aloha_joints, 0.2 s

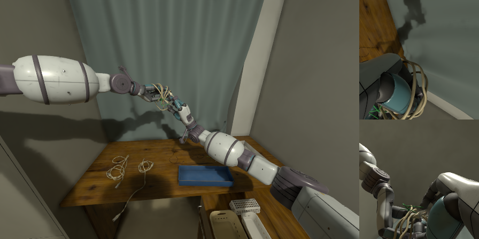R joints 83 25 -68 75 44 63 3, 818 62 605, 48 75 46, -57 -14 81, 17, tips 24 32 133, 26 85 135, 9 54 93. L joints 140 45 -120 95 115 -15 139, 870 81 661, 41 -90 14, -57 -13 81, 0, tips 14 -49 154, 30 -58 153, 5 -64 155. Torso joints 520. Base. Head 0 23. Camera 179 0 770, 92 0 -39, 0 -100 0
[2.447, 0.791, -2.094, 1.665, 2.014, -0.270, 2.425, 0.00, 0.014, -0.049, 0.154, 0.030, -0.058, 0.153, 0.005, -0.064, 0.155, 1.447, 0.443, -1.188, 1.306, 0.762, 1.106, 0.060, 0.14, 0.024, 0.032, 0.133, 0.026, 0.085, 0.135, 0.009, 0.054, 0.093, 0.520, 0.000, 0.000, 0.000, -0.001, 0.400]

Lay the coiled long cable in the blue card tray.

[2.447, 0.792, -2.093, 1.664, 2.015, -0.271, 2.424, 0.00, 0.022, -0.059, 0.151, 0.030, -0.057, 0.153, 0.006, -0.060, 0.153, 1.446, 0.443, -1.189, 1.306, 0.762, 1.106, 0.060, 0.08, 0.024, 0.037, 0.133, 0.026, 0.080, 0.135, 0.009, 0.054, 0.093, 0.520, 0.000, 0.000, 0.000, -0.001, 0.400]
